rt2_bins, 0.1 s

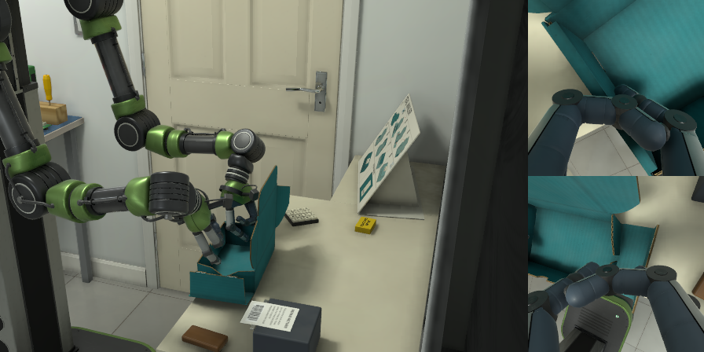R 584 -153 916, 30 35 -89, 40 -89 -21, 8, tips 0 -24 143, 12 -22 98, -12 25 150. L 558 93 815, 31 -12 -94, -55 -83 -7, 0, tips 0 6 143, 12 17 85, -12 -12 146. Base. Camera 1027 -1195 1563, -29 88 -39, 95 32 1

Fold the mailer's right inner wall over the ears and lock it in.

0 129 121 128 140 132 122 237 128 128 128 128 128 128 128 128 128 128 128 128 128 128 128 255 128 128 128 128 128 128 128 128 128 128 128 128
